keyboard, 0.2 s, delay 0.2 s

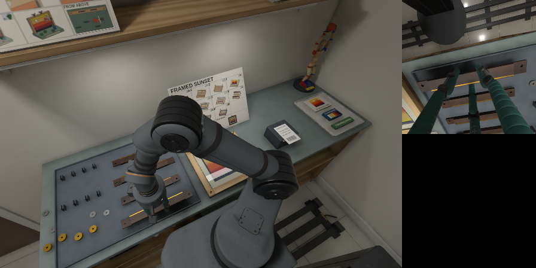R -167 773 259, -1 100 0, -55 0 -83, 48. Base. Head -26 50. Camera 824, 0 77 64, 100 0 0

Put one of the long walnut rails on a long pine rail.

> d39 r3 w18 x10
